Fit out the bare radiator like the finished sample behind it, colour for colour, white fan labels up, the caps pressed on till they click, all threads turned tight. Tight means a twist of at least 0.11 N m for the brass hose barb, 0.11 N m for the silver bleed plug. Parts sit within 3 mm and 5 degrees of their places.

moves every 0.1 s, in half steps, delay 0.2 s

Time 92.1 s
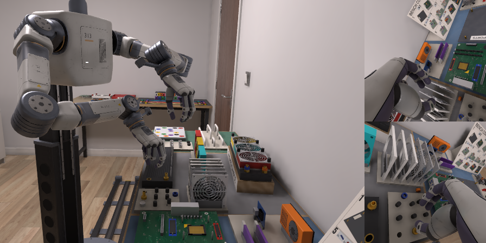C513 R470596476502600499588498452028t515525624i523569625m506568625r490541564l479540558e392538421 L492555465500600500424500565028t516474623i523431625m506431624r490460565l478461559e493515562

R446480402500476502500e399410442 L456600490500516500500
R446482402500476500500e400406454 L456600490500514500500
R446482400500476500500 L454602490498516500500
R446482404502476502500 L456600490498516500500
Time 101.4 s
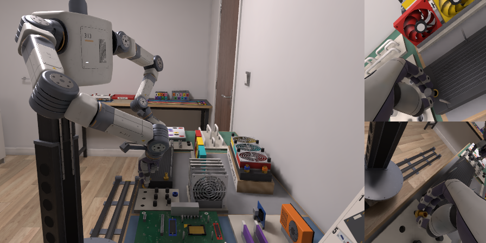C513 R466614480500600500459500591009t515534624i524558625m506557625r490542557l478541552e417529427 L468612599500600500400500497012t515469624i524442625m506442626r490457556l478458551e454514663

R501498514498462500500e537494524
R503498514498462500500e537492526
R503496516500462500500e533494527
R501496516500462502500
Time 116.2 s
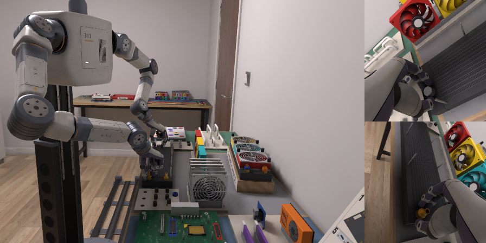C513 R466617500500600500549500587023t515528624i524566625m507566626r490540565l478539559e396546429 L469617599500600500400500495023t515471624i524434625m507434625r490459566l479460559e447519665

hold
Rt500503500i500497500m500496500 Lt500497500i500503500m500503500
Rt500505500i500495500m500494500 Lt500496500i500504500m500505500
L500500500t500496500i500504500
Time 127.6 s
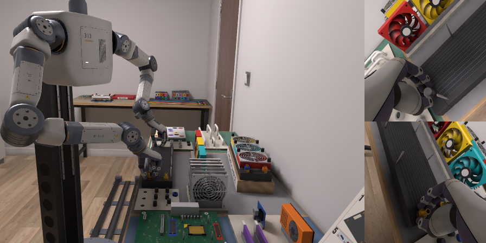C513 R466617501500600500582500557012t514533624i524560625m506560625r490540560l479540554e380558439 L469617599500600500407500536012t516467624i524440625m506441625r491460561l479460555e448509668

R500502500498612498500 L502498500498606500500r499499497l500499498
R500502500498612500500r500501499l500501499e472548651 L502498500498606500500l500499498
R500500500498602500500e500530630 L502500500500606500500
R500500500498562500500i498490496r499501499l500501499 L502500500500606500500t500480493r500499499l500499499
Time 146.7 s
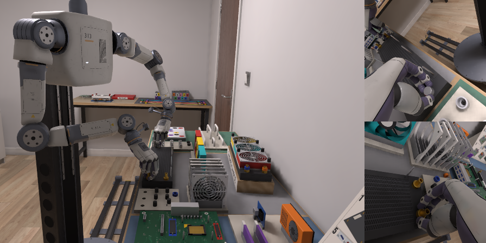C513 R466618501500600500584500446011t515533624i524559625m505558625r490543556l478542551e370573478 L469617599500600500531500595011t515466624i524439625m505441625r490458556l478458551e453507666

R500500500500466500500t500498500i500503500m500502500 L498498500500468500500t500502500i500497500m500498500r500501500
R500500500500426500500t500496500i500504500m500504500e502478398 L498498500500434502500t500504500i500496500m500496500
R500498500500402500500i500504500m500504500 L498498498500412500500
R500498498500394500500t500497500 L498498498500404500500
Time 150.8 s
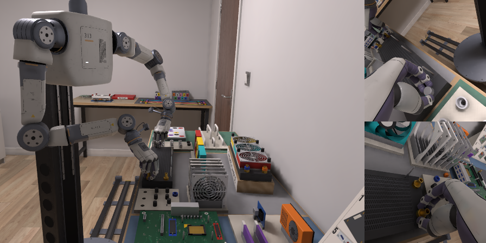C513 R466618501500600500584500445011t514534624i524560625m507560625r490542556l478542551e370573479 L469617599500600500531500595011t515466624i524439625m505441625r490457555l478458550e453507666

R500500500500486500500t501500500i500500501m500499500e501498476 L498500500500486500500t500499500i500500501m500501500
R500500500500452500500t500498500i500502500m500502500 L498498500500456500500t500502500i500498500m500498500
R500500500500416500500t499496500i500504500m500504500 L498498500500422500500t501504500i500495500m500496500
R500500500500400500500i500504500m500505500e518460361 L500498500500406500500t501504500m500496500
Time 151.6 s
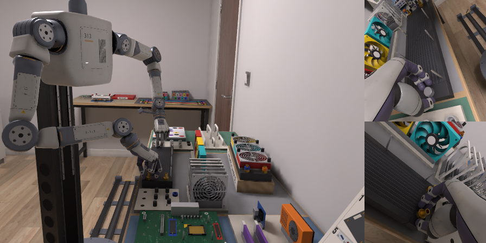C513 R466618501500600499597500523021t514529624i524565626m507565625r490542556l478542551e377562444 L469617599500600500458500591022t515471625i524434626m505435625r490457556l478458550e450503669

R500502496502408500500l500499501 L498502500500412500500r500501503l501502504
R502500496502438500500 L500502500502410498500r500499505l501501504
R502500498502474502500i500499499 L500502498502410498500l501501504e474568489
Rr500499502l501500501 L498502498502438500500
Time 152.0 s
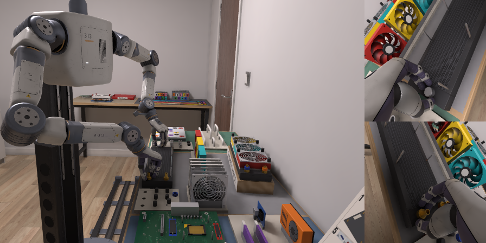C513 R467618500501600499560500580022t514528624i524567626m507565625r490542557l478541552e393548430 L469617599499600499410500543023t515472625i524434626m506434625r490459561l478461556e445511668

Rt501499500l501499502 L498502498500474500500r500500502
Rl501498503 Ll500500501
Rr500500502l501498503 L502500500r500501501
Rt501504500i500498501m500496500r500499507l500500505 Lt500496500i500504500m500503500r500501501
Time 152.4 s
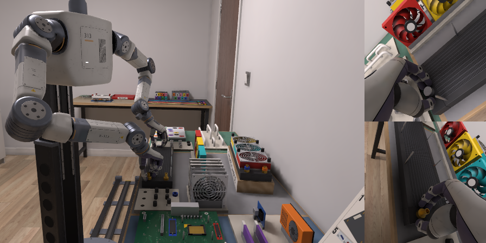C513 R466618500500600500556500583022t514528624i524566625m507565625r490541559l478540554e394547430 L468617599500600500400500508023t515472624i524434626m506434625r490459565l479461559e443518667

Rt501505500i500497501m500495500 Lt500494500i500506500m500505500
Rt500505500i500496500m500495500 Li500506500
Rt500504500i500494500m500495500 Lt500495500i499502500m500505500
Rt500499500i500494500m499500500 Lt500500499m500505500
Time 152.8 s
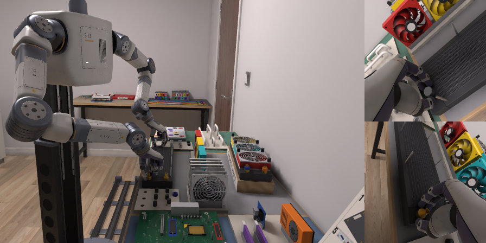C513 R467618500500600500556500583016t515531624i524564626m507562625r490540566l478539559e394547430 L469617599500600500400500508016t515468625i524438626m506438625r490460566l479461560e443517667

Rt500504499i499498499m500498499 Lt501496499i499504499m500501500
Rt501513496i499496498m500494497r500501498l501500499 Lt501487496i499508497m500504497r500500498l500499498
Rt502517494i498494497m500492496r500500497l501500497 Lt502480493i499511496m499507496r500500497l501500497
R500500500500502500500t502516495m499493497r500500497 L500500500500502500500t502480493i498511496r500500497l501499497
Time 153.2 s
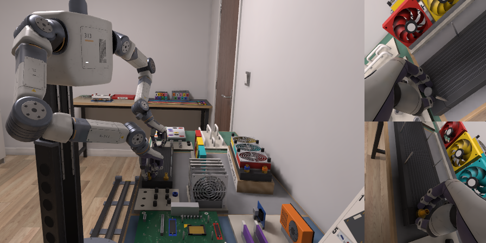C513 R467618501500600500556500583013t515532624i524561626m507560625r490540566l478539559e394547430 L469617599500600500400500508013t515468625i524439626m506440625r490460566l478461559e443518667

R498502502500530500500i499493497m499492497r500500497l501500497 L500500500500528500500t502480493r500500497l501499497
R498502502498566500500r500500497 L502500500500560500500i498512496m500507496r500500497
R498502502500588500500t502516495i499492498r500500497l500500498 L502500500500582500500r500500497l500500498
R500500502500600498500t503518494i498492498m500491496r500500497l500500498 L502500500500592500500t503479493m500507497r500500497l500500498
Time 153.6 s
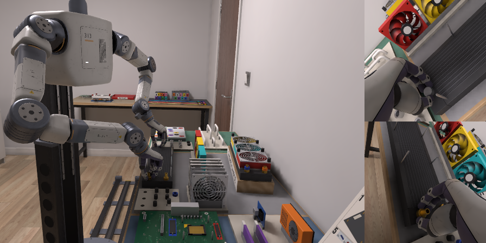C513 R466618501499600500573501568012t514533624i524561625m506560625r490540562l479540555e388551432 L469617599500600500404500529011t514466624i524440625m505441624r490460561l479460555e445513668

R500500502500608498500t504520493i498491497m500490496l500500498 L500500500500598500500t503479492l500500498
R500502500500608498500t505521493i498491497r500501497l500501498 L500500500500598500500t503478492r500499497l500499498
R500502500498608500500 L500500500498598502500i497512496m500508497l500499498
R500502500498608500500l500501499 L500500500498596502500
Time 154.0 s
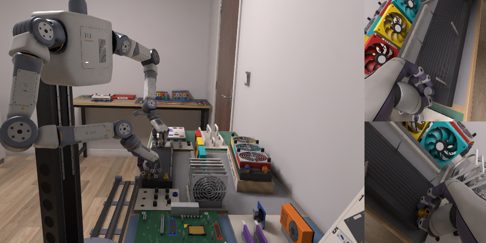C513 R466618501500600501600500501011t513533624i524560625m506560625r490540558l479540553e373567454 L469617599501600501446500584011t514466624i525440625m506441624r490460558l479460553e450503668

R500502500498586500500r499501499l500501499 L500500500500596502500r499499499l500499499
R500502500498542500500 L498500498500596502500
L498500500502576502500
Ri498490496m499489495r500502499 L498500500502536502500m500508496r500498499
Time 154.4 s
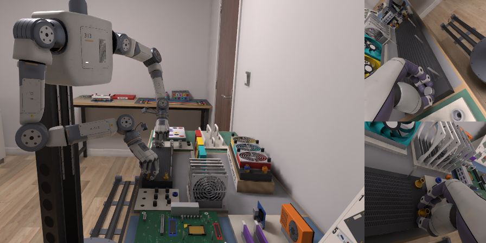C513 R466618501500600500584500446011t514534624i524560625m506560625r490541557l478541551e370573477 L469617599501600500515500599011t515466624i525439626m506441625r490459556l478458551e452506667

hold
hold
R500502500500496500500t504516495i498493498m500492497 L498500502500496500500t502484495i498510497m500506497
R500500498500486500500t501505499i499497500m500497499e501498476 L498500502500484500500t501495499i499503499m500502499
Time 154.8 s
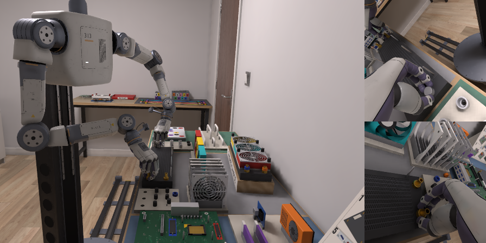C513 R466618501500600500584500446011t514534624i524560625m506560625r490543556l478541551e370573478 L469617599500600500531500595011t515466624i525439626m506441625r490457556l478458551e452508666

R502500498500456500500t500499500i500501500m500501500r500499500 L496498500500448500500t500501500i500499500m500499500r500501500
R502500500500426500500t499497500i500503500m500503500 L496498500500414500500t500503500i500497500m500497500
R500500500500410500500t499496500i500505500m500505500e515464375 L498498500500394500500t501505500i500495500m500496500
R500498498500406500500i500504500 L500498500500390500500t501505500i499495500m500495500r500500503l501502502
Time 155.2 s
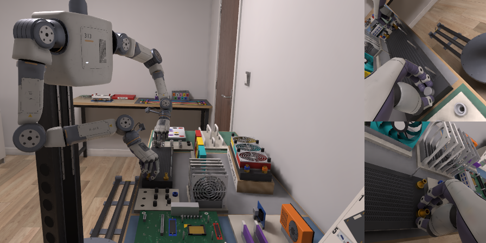C513 R466618501500600500596500473015t515531625i524562625m506561626r490542556l478541551e370571466 L469617599500600500497500600016t514468625i525438626m506438625r490458556l478458551e451504668

R500500498500404500500i500501500 L500500500500390500500t501503500i499498500m500497500r500501503l500501503
R502500500502404500500m500502500r500500502l500499501 L500500500500390500500m500499500r500502507l500502506
R502500500502404502500t500499500r500499504l500500503 L498500500500388500500r500500504l500501504
R502500498502404502500r500499504l500500503 L498500500500390500500r500500504l500500502
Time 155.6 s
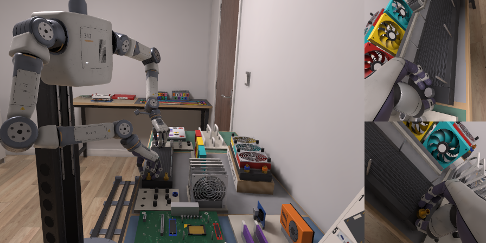C513 R466618501500600499591500541021t514528625i524565626m506565626r490542557l478541551e379560441 L469617599500600500427500568024t515472624i524434626m506434625r490459560l478460555e449505668

R500500498502406500500i500501500r500500502l500500502 L498502500502392500500r500500502l501500502
R502500498502410500500r500500501 L498504502502400500500r500500502
R502500498500408502500 L496504502502432500500r500500502l500500502
R500502500500410502500l501499501 L496506500l500500501
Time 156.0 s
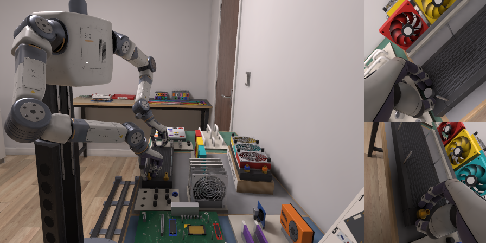C513 R467618501500600499545500589023t514528625i524566626m506566626r490541560l478541554e397545429 L469617599500600500400500498023t515472624i524434626m506434625r490459564l479461558e442520666

R500504502502440500500 Lr500501501
R500506502502476500500 L498506502500498502500i500500499
hold
L498506500500500500500
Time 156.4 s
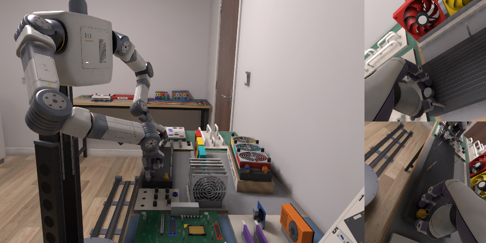C513 R467618501501600500503500600023t514528625i524565625m506566625r490541561l478540555e407542431 L469617599500600500401500486023t515472624i524434626m506434625r490460566l479461559e440524665

hold
Ri501500500
hold
Le486506501
Rm501500500 Le472510503
Le464514504
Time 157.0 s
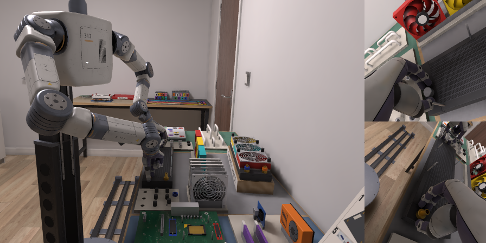C513 R467618501500600501503499600023t514528625i524565625m506566625r490541561l478540555e408542431 L469617599500600500401500486023t514472624i524434625m506434625r490460566l479461559e440524665

Le460516504
Rt501506500i500496500m500495500r500499505l500499504 Lt501496500i500503500m500505500e460516502
R498504494502500500500 L498502500502500496500
R496502492506500500500t501506500i499495500m500501500 L498500498502500492500i500503500m500505500
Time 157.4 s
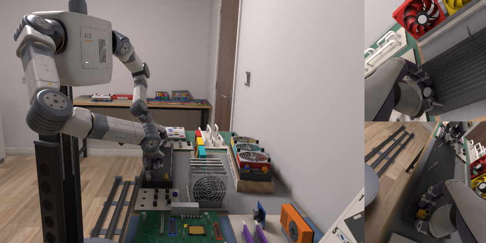C513 R467618501500600501503499600022t514528625i524565625m507566625r490541561l479540555e408542431 L469618599500600500401500486022t515471624i524434625m506434625r490460566l479461559e432526666

Rt501500499i499495500m500500499 L500500498t500496500i500503500m500505500
Rt500502499i499500500m500499500 Lt500496500i500503501m501500500
R500502498t501512496i499495498m499493498r500500499l501500499 Lt500501500i500504500m500500499
Rt502523492i498490496m499488496r500500497l501501497 Lt500498500i499500500m500503499
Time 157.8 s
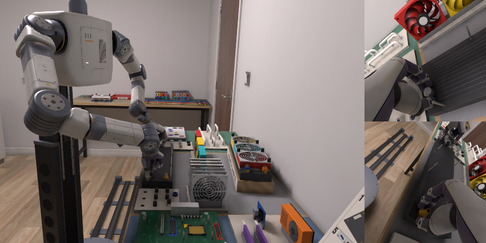C513 R466618500500600504503496600016t515532624i524561626m507565625r490540566l478539559e406543431 L469617599503600501401503486015t515468625i524438625m506439626r490460566l479461559e430527666

Rt503528488i498486494m499485493 Lt501488496i499505498m499509497r500500499l500500499
R502502498500504500500i498486495r500500497l501500497 L500502498500504500500t503476491i498510496m499513495r500500497l500500497
R500500500500522500500t503526489r500500497l500500498 L500502500500524500500t504470487i498514495m499515493l501500497
R498500500500542500500m500486494l500500498 L500500500500544500500t504472488m500515493r500500497
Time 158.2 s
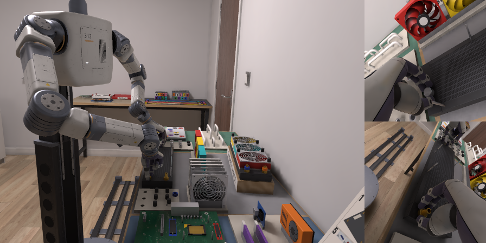C513 R466618500500600503504497600010t515536623i524560625m506563625r490540563l479540556e406543430 L469617599503600501401503486013t515467624i523439625m506440626r490460565l478461558e431527666

R498502500500554500500r500500497l500501498 L500500500500548500500r500500497l501499498
R498502500500554500500 L500500498500542500500t502472488r500500497l500499498
R500502500500548500500t506527488r500501497l500501498 L500500498500538500500r500500497l500500498
R500502498502540500500 L500500498500538500500r500500497l500500498
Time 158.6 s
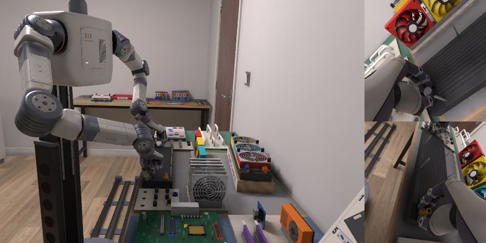C513 R466618500501600503533497594011t512535624i524559625m507563625r490540559l479540554e398544428 L469617599503600500401503515011t516466624i524440625m506441625r490460561l479460555e436518669

R502502498502538500500t511527488i498490496m498484493l500501498 L500500498500536500500
R502502498500536500500t513527488r499501499 L500500498498536502500r500499498l500499498
R502502498500536500500 L500500498498536502500
R500500500500536500500t516527488r500501499 L500500496500536500500
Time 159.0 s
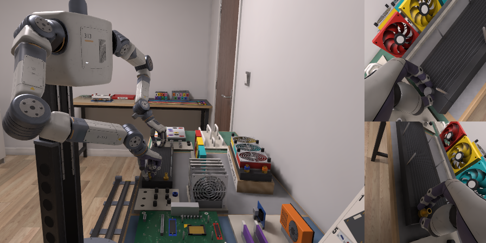C513 R466618500502600503559496580010t507536623i524558625m506563625r490541557l478541551e391547428 L469617599504600499409504541011t516466624i524440625m507440626r491460558l479460553e441511670

R498500500500538502500i496488495m500487494r500502499 L498500496500536500500t501472488r499499499l500499499
R498502500500538502500 L498500498500536500500
R498502502500538500500t518528488m500490495 L498500498500538500500
R498500502500538500500 L500500498500538500500r500498499
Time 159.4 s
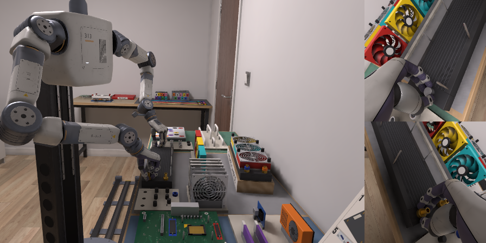C513 R466618500502600502578497562009t507536623i525560625m506560624r490543556l478542551e383553433 L469617599503600498423503564011t516466624i524440625m506441625r490459557l478458551e444507670

R498500504500536500500t521528487i497487495 L500500498498536500500
R500500504500536500500t523528487 L500500500498536500500
R500500504500538500500 L500500500500536500500t496472488m499512494
R498500506502538500500t524528487i496485494m499495498 L500500498500538500500
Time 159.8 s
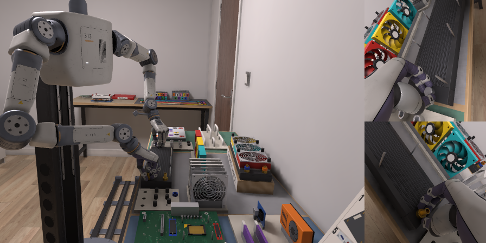C513 R466618500503600501592497540006t504537622i525559624m506558623r490543556l478542551e376560441 L469617599502600497444504582011t519466624i524439625m506442625r490457556l478458551e446504670

R498502508502536500500t521527487i495480492m499497499 L500500498500538500500
R499502512502536500500t519525489i496481493m500495499 L500500498500536502500
R499502512500536500500t509524490i498484495m500495498 L500500500500536502500t493473488e466524505
R499502514500536502500 L500500500498534500500
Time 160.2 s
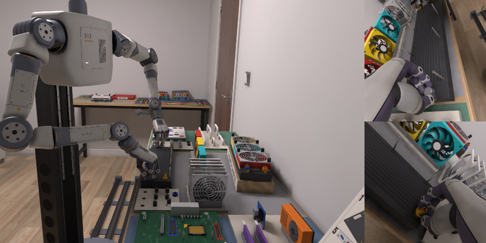C513 R466618499504600500599496513001t510541622i522560625m505552621r490543556l478542551e370565451 L469617599502600497468503595010t521466624i524440625m505443625r490457556l478458551e445505670

R499502514500536502500t508525489i497484494m500494497 L500500500498522500500t491472488m500510495
R499502512500532500500
R498502510502520500500 Lt489473488
hold
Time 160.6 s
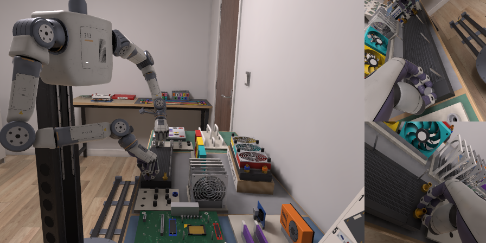C513 R466618499504600499599496486000t508542622i524558625m506552622r490543556l478542551e367569463 L468617599500600497487503599009t521466624i524440625m505443625r490457556l478458551e440509671

R500502508
Lt488473488m501510495
R500502508500498502500 L500500496500502500500
R498500510500498504500t510515494i499491496m499498499r500499502l500499501 L498500498500512500500t487473487
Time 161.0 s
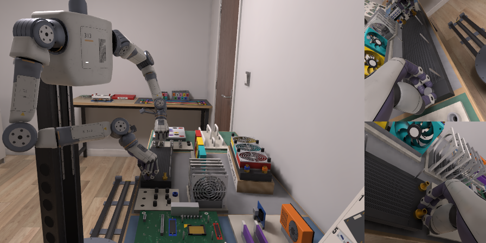C513 R466618500504600499598496480000t507542622i523558625m507552622r490543556l478542551e367570464 L468617599500600497487503599009t521466624i524440625m504443625r490457556l478458551e440509671

Rt509498500i500501499m500507502r500499504l501498506 L496500500498520500500
R497500512502498506500t508486502i500508500m500513503r500497507l501498505 L498500498498516500500
R497498512502498506500t508484503i500508501m500512503r500498507l500499503 L498500498
Rt510484503i500507501r500499505l500500502
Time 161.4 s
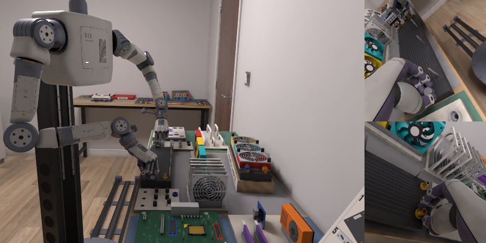C513 R466618500502600499598498480006t508539621i524561625m507559624r490541560l479539555e368570464 L468617600500600497497503600009t520466624i524440625m505443625r490457556l478458551e440510670

R500500506t507490501i500503500r500500502
R500500502500496500500t501498500i500501500r500500502l500500502e505498488 Lt491473488
R500498500500486500500t499501500i500499500
R500498500500448500500t498503500l500500502
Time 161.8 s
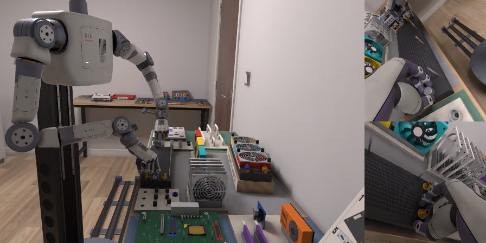C513 R465618501500600499598500482028t517523624i524567625m506566625r490540565l478539558e369570464 L468617600501600496498504600010t515466624i524439625m505443625r490457556l478458551e440510670

R500500500500412502500 Lt513479492m500511494
R500500498500394502500l501500501 Lt515486495i498513495m500513494
R500500500502398502500
R500500498502436500500 Lt513486494m498514493
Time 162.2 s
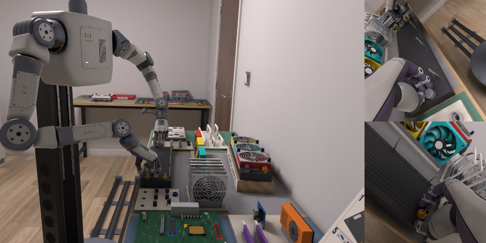C513 R465618501500600499594501535025t516526624i524566625m506566625r490540566l478539559e377562444 L468617599500600496498504600000t505451618i524443624m507443625r490457556l478458551e440510670

Lt512485494i497513495m497515493
R496500502502496500500
R498500502
Li496513495m499517492
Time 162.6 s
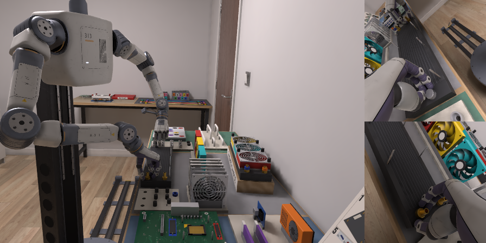C513 R465618501500600500580500560025t515526624i524566625m506566625r490540566l479539560e383555436 L468617599500600496498504600000t506449618i525444625m507443626r490457556l478458551e440510670

hold
Rt499501500 Lt511486494
Li498512495m495517492
Li498512495
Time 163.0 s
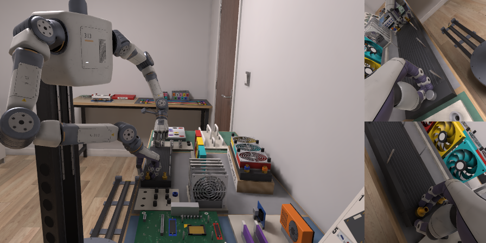C513 R465618501500600500580500560024t515527624i524567625m506566625r490540566l479539560e383555436 L468617599500600496498504600000t506448618i523446624m510444626r490457556l478458551e440510670

R500500504 Lt510493497i498507497m495512493r500501502l500501501
R500500506 L504502506t508509503i500496500m496501497r500501504l501502503
R498500506 Lt507522505i501489501m498492498r500503507l501503508
R498500506t501500500 Lt507523506i501488501m500491499r500502507
Rt502500500 L496504506502498502500t507526506i500491501m500493500r500501505
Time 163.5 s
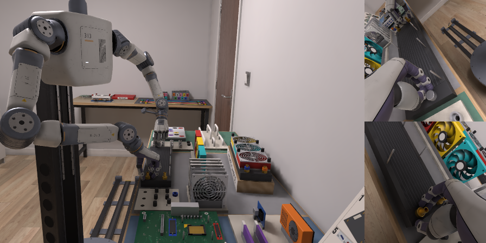C513 R465618501500600500580500560024t514527624i524566625m506566625r490540566l479539560e383555436 L468617599500600496498504600000t508450619i524444624m507441626r490458559l479460553e440510670

L490506508504498502500t509525505
R498500504t503501500 L488506509506500500500t510519503r500500502l500500501
Rt503501500 L494502504504498500500t503504501
L498498500502496500500t498495500
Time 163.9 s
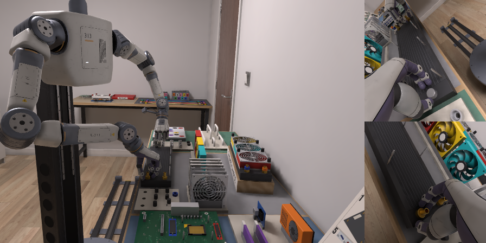C513 R465618502500600500580500560025t514526624i524566625m506566625r490540566l479539560e383556436 L468617600500600498498502600030t516478625i524433626m507433625r490460565l479461559e441508670

R502500498t499500500 L500496498502492500500t497492499i500501500
Rt499500500 L502498500500490500500
L502500500500488500500
L500500500500486500500
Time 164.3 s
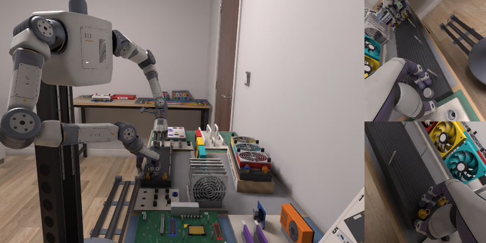C513 R465618502500600500580500560025t515527624i524566625m506566625r490540566l479539560e383556436 L467617600500600500494500600027t515475625i524433626m507433625r490460566l479461560e443507670

L500498500500488500500
L500500500500488500500
L500500500500488500500
L500500500500488500500
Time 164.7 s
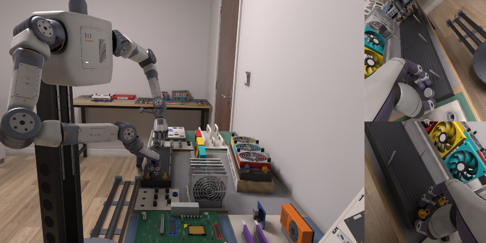C513 R465618502500600500580500560025t515527624i524566625m506566625r490540566l479539560e383556436 L467617600500600500485500599026t515474624i524434626m507433625r490460566l479461560e444505670

Re498500500 L500500496498488500500e518492495
Re500500502 L498502494498488500500e530488491
Re500500502 L500500500500486500500e534482489
L502498504502476500500
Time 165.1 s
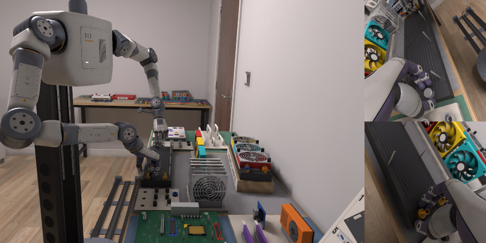C513 R465618502500600500580500560025t515527624i524566625m506566625r490540566l479539560e383556436 L467617600500600499476500597026t515474624i524434626m507433625r490460566l479461560e448503669

L500500504500468500500
L498502502502460500500
L496502500500442500500
L498502500500430500500e498520496
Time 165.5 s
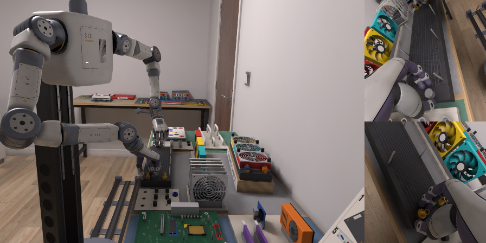C513 R465618502500600500580500560025t515527624i524566625m506566625r490540566l479539560e383556436 L468617600500600500458500591025t515474624i524434626m507433625r490460566l479461560e450501668

L498502502502452500500
hold
L498502500500498500500
hold
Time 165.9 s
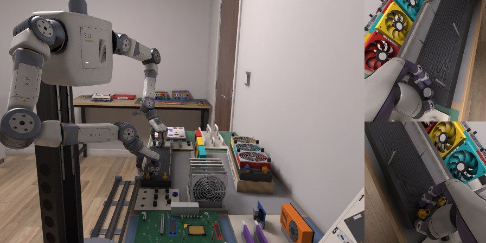C513 R465618502500600500580500560025t515527624i524566625m506566625r490540566l479539560e383556436 L467617600500600500427500568025t515474624i524434626m507433625r490460566l479461560e450504668

L500500500
hold
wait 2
L502500500
hold
